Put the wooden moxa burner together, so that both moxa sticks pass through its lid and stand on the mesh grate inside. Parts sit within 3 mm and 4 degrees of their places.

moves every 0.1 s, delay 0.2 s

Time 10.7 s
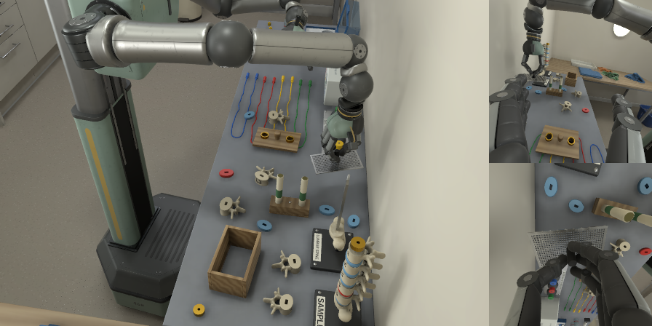C543 R556698477497599513402499481009t500488644i523505645m500514647r477505645e485610459 L529676559480507402403487519126t500576645i523426647m500426647r477426647e475680663

R461472473500481501500
R459479470500482501500e473472473
R458485468500482502500e473475477
R458490467500482502500
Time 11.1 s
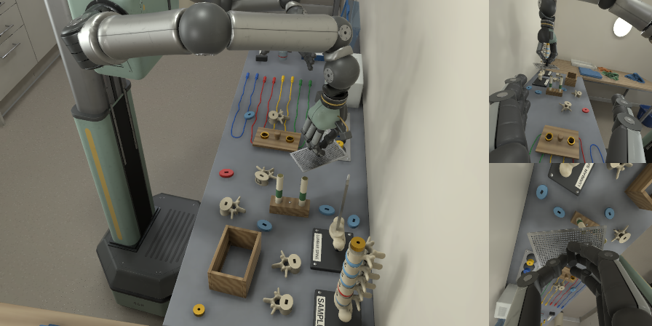C543 R540685465492599511411498454009t500488644i523505645m500515647r477505645e472595445 L529676559480507402403487519126t500576645i523426647m500426647r477426647e475680663

R457496466500481501500
R458502466499481501500
R458507465499482501500
R460512465499482501500
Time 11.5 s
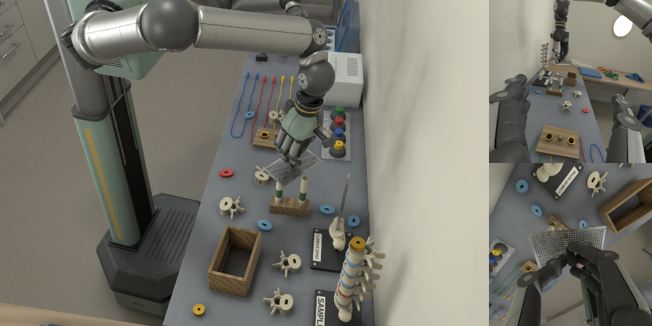C543 R521683450488599507428496431009t500488644i523505645m500515647r477505645e459589433 L529676559480507402403487519126t500576645i523426647m500426647r477426647e475680663

R462517466499482501500
R464522466499481501500
R467525467499482501500
R469529468499483501500e481522479
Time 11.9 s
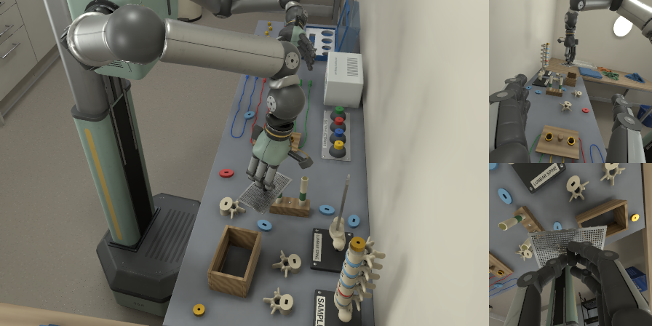C543 R505691435485599502450494414009t500488644i523505645m500515647r477505645e446591424 L529676559480507402403487519126t500576645i523426647m500426647r477426647e475680663

R471533469499485500500e482527479
R475535472499489500500e485526483
R480534475499492500500e488529485
R485530480e492526489
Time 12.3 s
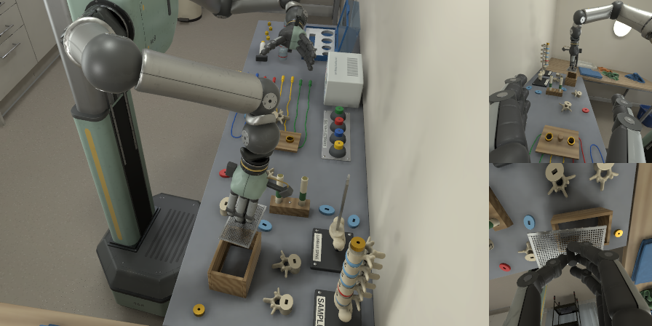C543 R493705421485599498470493405009t500488644i523505645m500515647r477505645e438601415 L529676559480507402403487519126t500576645i523426647m500426647r477426647e475680663

R490523486500498500500e497519494
R494513493
hold
hold
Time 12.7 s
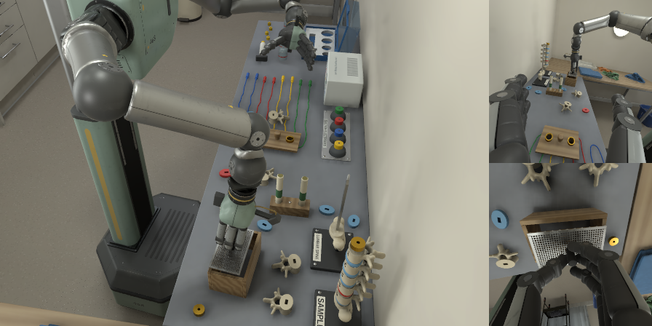C543 R488716414484599497475493404009t500488644i523505645m500515647r477505645e434609411 L529676558480507402403487519126t500576645i523426647m500426647r477426647e475680663

hold
hold
hold
R500499501
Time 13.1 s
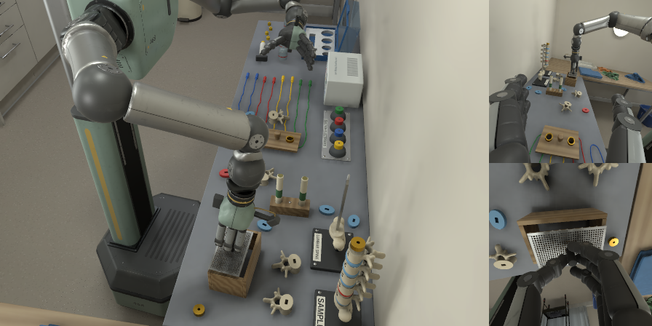C543 R488716414485599497475493404009t500488644i523505645m500515647r477505645e434609411 L529676559480507402403487519126t500576645i523426647m500426647r477426647e475680663

R502499502
hold
hold
hold
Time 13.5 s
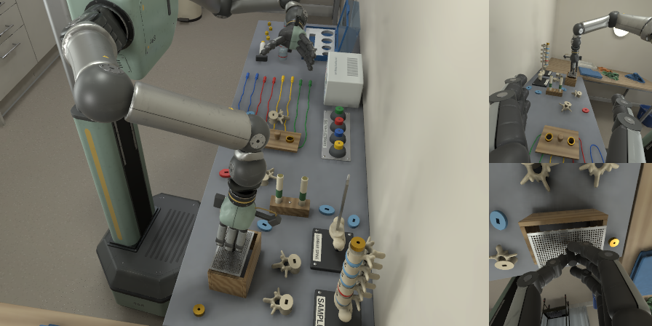C543 R489716415485599497475493404009t500488644i523505645m500515647r477505645e435609411 L529676559480507402403487519126t500576645i523426647m500426647r477426647e475680663

R500501501498500500500t500504499m500492497
R502502503497500499500
R502502504497500499500
R501501503498500499500
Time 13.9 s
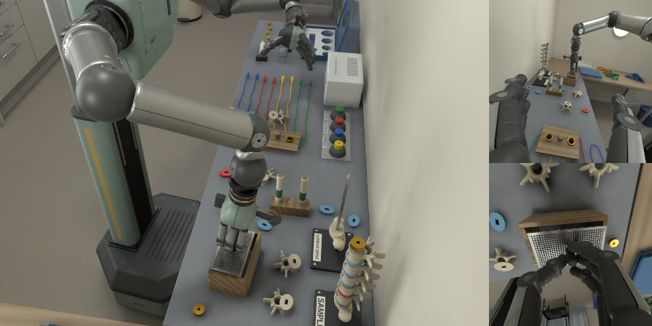C543 R489717415485599495474491404009t500487645i523505645m500514647r477505645e436609412 L529676559480507402403487519126t500576645i523426647m500426647r477426647e475680663

R500501502
R499502500
R499503500
R499505500
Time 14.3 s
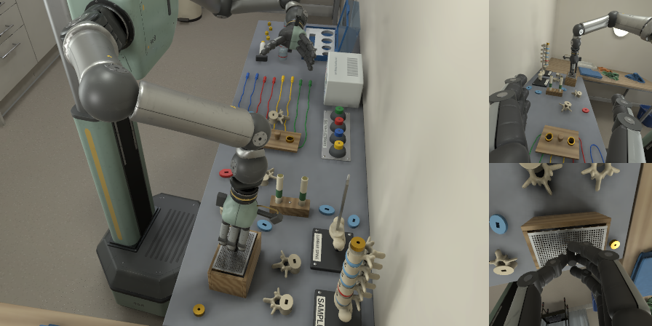C543 R490718416486599493474489404009t500487645i523505645m500514647r477505645e437610412 L529676559480507402403487519126t500576645i523426647m500426647r477426647e475680663

R499509500e504509500
R499514500e504515499
R499518500e506515500
R499520500e507513501
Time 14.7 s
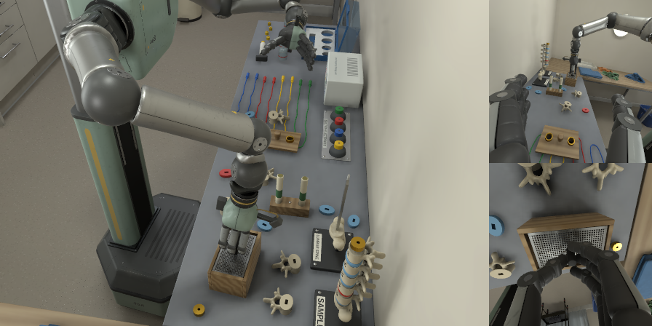C543 R490722416486599493474489404009t500487645i523505645m500514647r477505645e438613412 L529676559480507402403487519126t500576645i523426647m500426647r477426647e475680663

R499518501e504513500
R498516501e502516499
R499510500e504512501
R499505500
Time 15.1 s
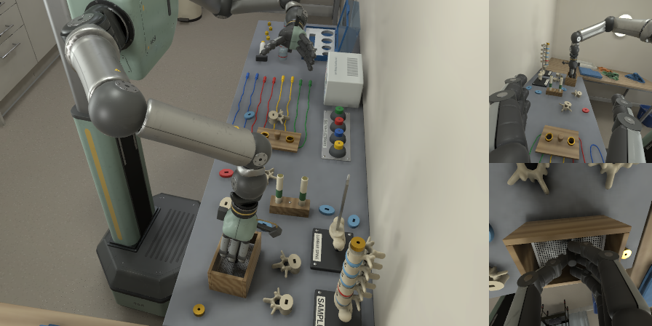C543 R490731416486599493474489404009t500487645i523505645m500514647r477505645e439620411 L529676559480507402403487519126t500576645i523426647m500426647r477426647e475680663

R499502500
hold
hold
R499500501t500503499m500494498
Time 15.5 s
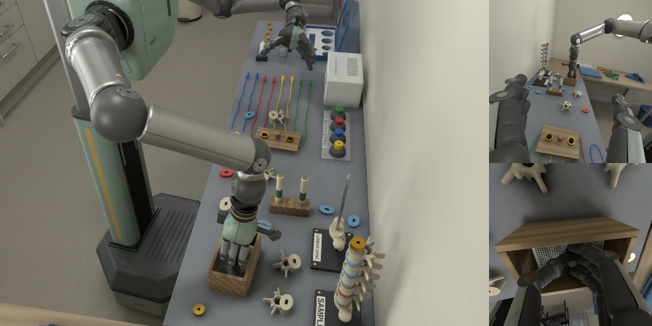C543 R490732416486599493474489404009t500487645i523505645m500514647r477505645e439621411 L529676559480507402403487519126t500576645i523426647m500426647r477426647e475680663

R499499501t500501499m500498499
Rt500499500m500501500
Ri500501500r500501500
Rt500499500i500502500m500501500r500502500
R499498500t500499500m500501500
R499493500t500496500i500504500m500503500r500504500
R499486500t500493500i500510501m500506500r500510501
R499478501t500492500i500513501m500507499r500513501
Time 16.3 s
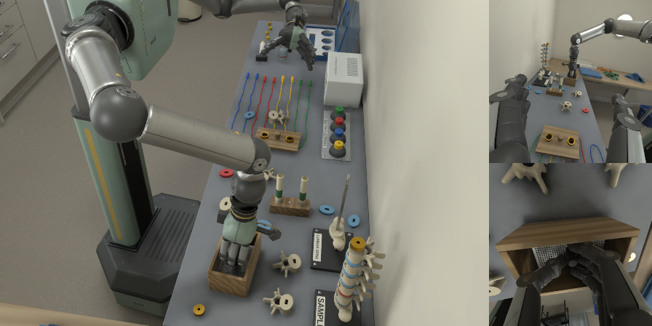C543 R490732416486599493474490404013t500486645i523506645m500516647r477506645e439620411 L529676559480507402403487519126t500576645i523426647m500426647r477426647e475680663

R499473501i500511501m500504499r500511501
R499475500i500507501m500500499r500507501
R499480500m500499500
R500488500
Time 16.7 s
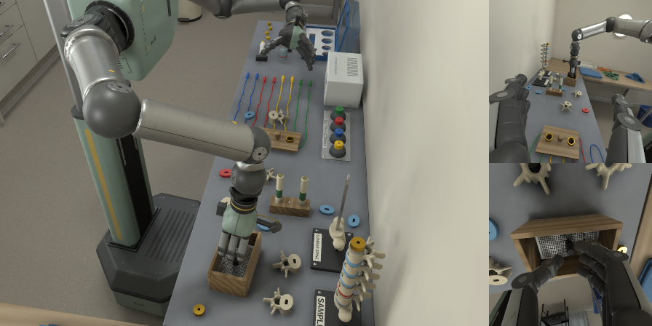C543 R490722416486599493474490404026t500479645i523519646m500522647r477519646e435616410 L529676559480507402403487519126t500576645i523426647m500426647r477426647e475680663

hold
hold
hold
Ri500501500r500501500
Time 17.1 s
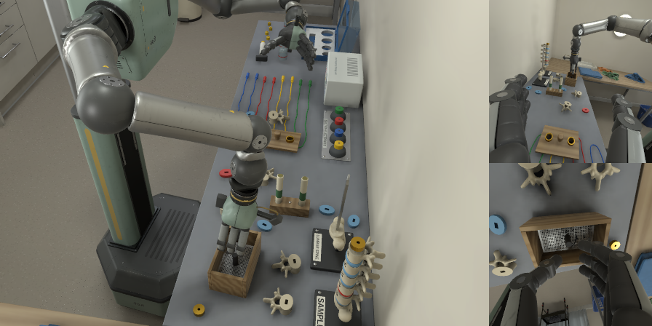C543 R490718416486599493474489404026t500478645i523520646m500521647r477520646e435615410 L529676559480507402403487519126t500576645i523426647m500426647r477426647e475680663

Rt500492503i500512503m500507502r500512503
Rt500475505i500539503m500524504r500539503
Rt500461503i500565493m500542502r500565493
Rt500456498i500567481m500544498r500567481
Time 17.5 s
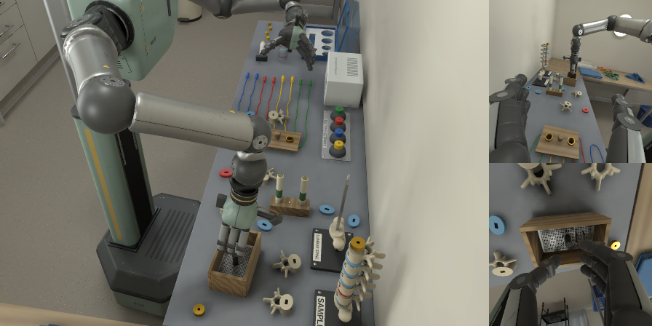C543 R490718416486599493474489404040t500471648i523533650m500529649r477533650e435615410 L529676559480507402403487519126t500576645i523426647m500426647r477426647e475680663

Rt500468496m500532495
Rm500516496
Rt500489497i500509493r500509493
Ri500505496r500505496
